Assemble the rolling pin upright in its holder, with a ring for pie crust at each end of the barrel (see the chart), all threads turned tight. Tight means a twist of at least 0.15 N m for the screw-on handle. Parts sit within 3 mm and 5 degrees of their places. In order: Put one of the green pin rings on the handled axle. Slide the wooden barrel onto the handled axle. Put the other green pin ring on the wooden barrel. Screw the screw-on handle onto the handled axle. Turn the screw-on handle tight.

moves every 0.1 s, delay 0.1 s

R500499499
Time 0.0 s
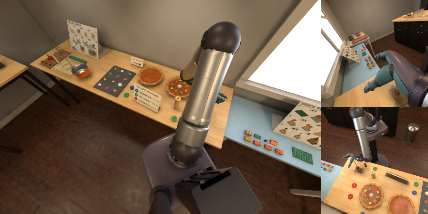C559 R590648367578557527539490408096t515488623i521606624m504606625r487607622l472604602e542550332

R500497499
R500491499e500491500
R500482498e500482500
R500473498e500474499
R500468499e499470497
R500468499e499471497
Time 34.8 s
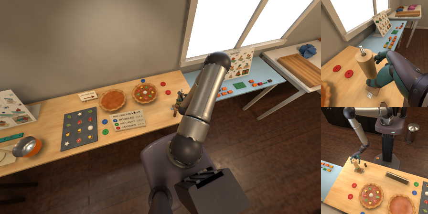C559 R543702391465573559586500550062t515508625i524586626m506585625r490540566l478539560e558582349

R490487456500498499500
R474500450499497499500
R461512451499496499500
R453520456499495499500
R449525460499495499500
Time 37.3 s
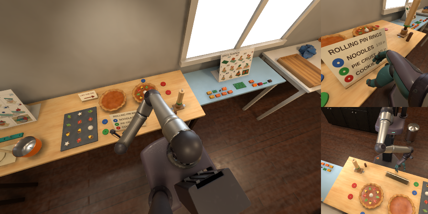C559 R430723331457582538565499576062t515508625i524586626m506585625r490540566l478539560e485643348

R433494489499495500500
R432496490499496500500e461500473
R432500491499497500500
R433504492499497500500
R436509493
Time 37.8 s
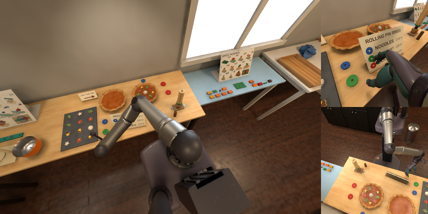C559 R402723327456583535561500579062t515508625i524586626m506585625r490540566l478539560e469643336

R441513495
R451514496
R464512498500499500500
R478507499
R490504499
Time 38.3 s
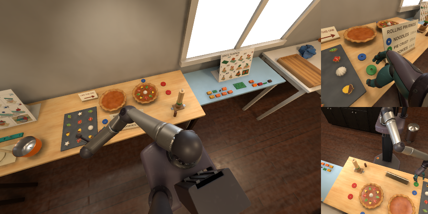C559 R382728325455583534560499580062t515508625i524586626m506585625r490540566l478539560e458645322

hold
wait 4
R502498500
hold
hold
hold
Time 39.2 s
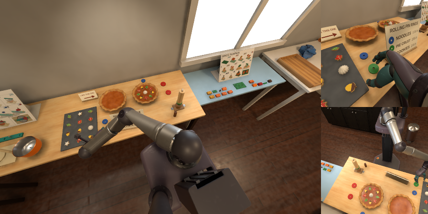C559 R381728325455583533559500580062t515508625i524586626m506585625r490540566l478539560e457645321

hold
Rt500498500i499503500m500495499
Rt499492501i496510501m499479490
Rt500484500i494516500m499465472
Rt500483498i493516498m500466457
Rt501488497m502480465
Rt500494498
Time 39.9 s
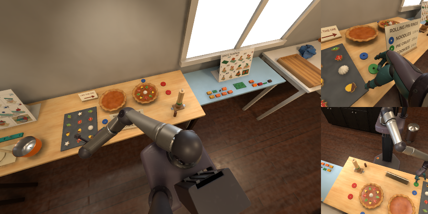C559 R381728325455583533559500580068t515492624i517604625m506546589r490540566l478539560e457645322

Rm500498493
Rm500500495
hold
hold
Rm500500499
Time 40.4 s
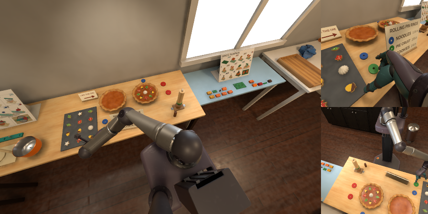C559 R381728325455583533559500580071t515488623i516604624m506543574r490540566l478539560e457645322

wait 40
Re496494498
Re492486496
Re488479494
Rt500502501i499499500e486476492
R502500500t500516501i499488501e488479492
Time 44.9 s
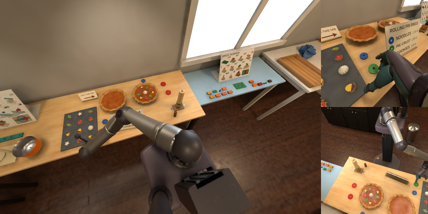C559 R381728325455583533559500581070t515488623i516603625m506543574r490540566l478539560e454640320

R503502502t500517499i499488501e491486493
R503506504i500490499e494494494
R505510506t500506495i500491491e499502497
R505513508t500504494i500495494
R506515510i500497493
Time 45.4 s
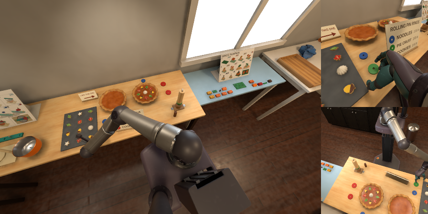C559 R382732327455583533559500580042t515507619i515585619m506543574r490540566l478539560e452637319

R505516511t500503498i500499500
R505516511t500506498i500495499m500500497r500500498l501500498
R505514511t499500499i500500499m501500500r500500501l501500500
R505514511t500499499m500500501r500500501
R504513510r500500501l500500501
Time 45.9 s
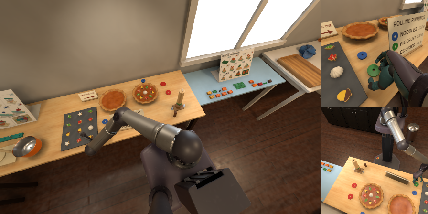C559 R384738332455583533559500580038t515510616i515583617m507543574r490540566l479539559e454641319

R503511508
R502509504
R502509502
R501508500
R501507500
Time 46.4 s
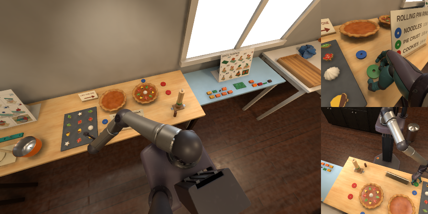C559 R384743334455583533559500580039t515510616i515584617m506543575r490540566l479539560e454644318

R501505500
Re495497494
Re493492493
R501501500t500507493i501491491e491491491
R500505500t501512491i502488491
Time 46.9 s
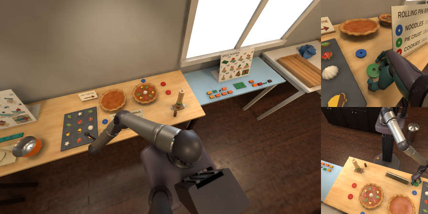C559 R384744334455583533559500581039t516509616i515584617m506543575r490540566l479539560e453644316

R499507501t501509493i501492494
R500506501t499499501i499502502m500500499r500500499l500500499
Rt498499503i499500503m500500497r500500497l501500497
hold
Rt499502500i501497499m500500497r500500497l501500497
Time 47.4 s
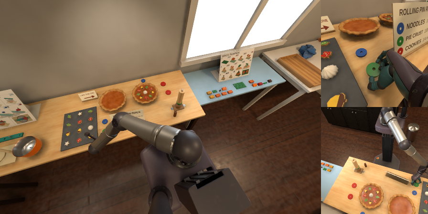C559 R383746335455583534559500580030t516516610i515578611m506544573r490540564l479539558e451644314

Rm500500497r500500497l500500497
hold
Rt498502500m500500497r500500497l500501498
R501501500
R501497500i500497499m500500497r500501498l500501498
R501491500
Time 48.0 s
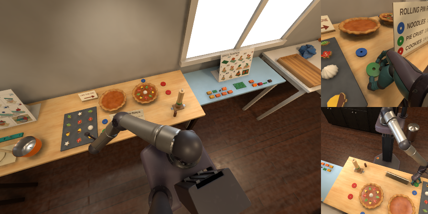C559 R383746335455583533559500581030t516516610i516577610m506544567r490540559l479540554e452643314

R501484500t499502500m500501497r500501499l500501499
R502477499
R503468499r500501499
R504460499
R506449499500501500500
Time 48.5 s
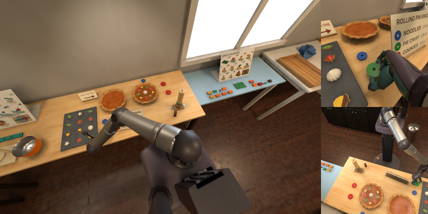C559 R384738334455583533559500581031t515515610i516577610m506545564r490541558l478541553e452638317

R511440499500502500500
R518435498500504500500
R527435498500505500500
R537440498500507500500
R545445498500509500500
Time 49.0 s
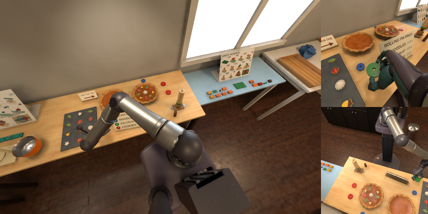C559 R390714334456583535563500578031t515515610i516577610m506545564r490542558l478541553e454619327

R553453499500510500500
R559460501500512500500
R564468504500513500500e529475525
R567475506500514500500e531480525
R568481509500514499500e533484525
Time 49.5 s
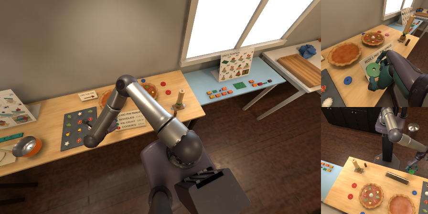C559 R415695335463583542575500566031t515515610i516577610m506545564r490542558l478541553e467601340

R569484511500515499500e534486524
R569487514500515500500
R569489516500515500500
R568491518500515500500
R568492520500514499500t501503499i500498499r499501499
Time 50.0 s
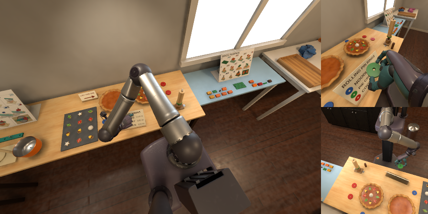C559 R443690341472583548587501549031t515515610i516577610m506545564r490542558l478541553e482595350

R567492522500514499500e548487518
R567492523500514500500e551486516
R566491525500514500500e554484513
R565491527500514500500e556481510
R564491529500513500500e558480506
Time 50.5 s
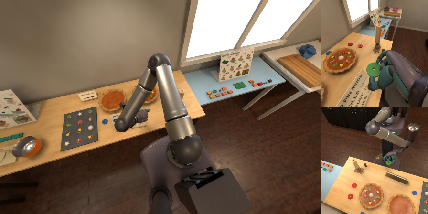C559 R468687351481583553594500533030t516516609i516577609m506545564r490542557l478541552e499589355

R564490530500512500500e559478501
R563489530500512500500e558476496
R563489531500511500500e557475491
R562488531500511499500e556474487
R562488532500510499500e555474483
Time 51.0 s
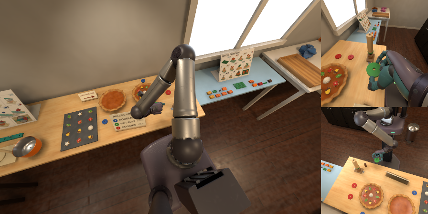C559 R494683364490583555599501517030t516516609i516577609m506545564r490542557l478541552e523580356

R562487531500509500500e553475479
R563487531501508500500e550475476
R563487530501507500500e547477474
R564488528500506500500
R562489525500505500500
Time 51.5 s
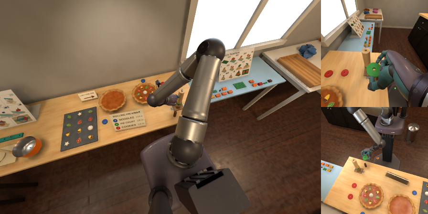C559 R522678379498583556600500504030t516516609i516577609m506545564r490542557l478541552e548567345

R558490520
R547492515
R535494510
R521496505
hold
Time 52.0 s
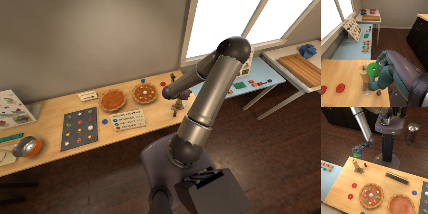C559 R541675386499583556600500501030t516516609i516577609m506545564r490542557l478541552e558561336

R503499500500501500500
hold
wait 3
R500499498
R499499498
R498499498
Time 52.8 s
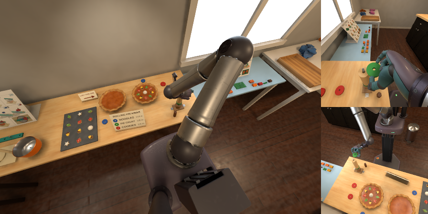C559 R541675386500583556600500500030t516516609i516577609m506545564r490542557l478541552e558561336

hold
R499500498
hold
hold
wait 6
R500499505501500500500e503503501
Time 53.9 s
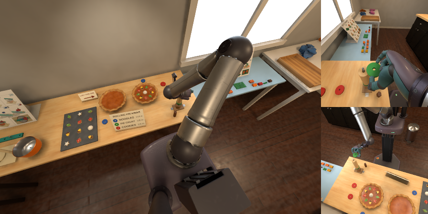C559 R541675386500583556600500500030t516516609i516577609m506545564r490542557l478541552e558561336

R500499512
R500500521502500501500
R501500527502500501500
R500502524502500501500
R500503518502500501500
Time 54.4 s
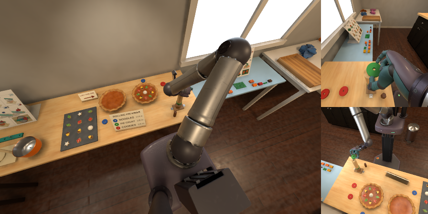C559 R541675394499582557600501500030t516516609i516577609m506545564r490542557l478541552e558563338

R500505509
R501507503
R501508500
R500509499
R500509499
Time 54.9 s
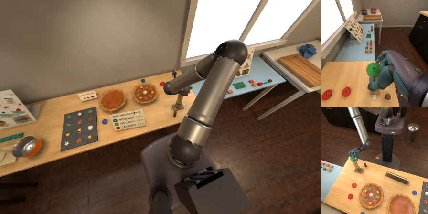C559 R541678397498581558600502500030t516516609i516577609m506545564r490542557l478541552e558566340

R500510498
R500510499
R500510499
R500510499
R500509498e503510505
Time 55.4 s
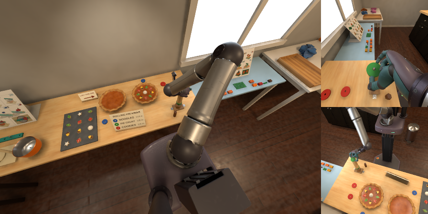C559 R541683397498581558600502500030t516516609i516577609m506545564r490542557l478541552e558570343

R500506499
hold
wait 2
Rt500502500
Rt501500503i499500504m500500501
Rt501494510i499510513m500499503r500500501
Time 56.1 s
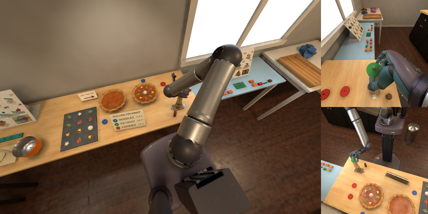C559 R541684397498581558600502500030t516515610i516577609m506545564r490542557l478541552e559572344

Rt501484514i498523514m500500506r500500502l501500502
Rt498476510i501522509m500500506r500498506l501498503
Rt499480504i501516502m500500506r500499504l501498504
Rt500488500m500499505l500499503
Rt500496499r500500502
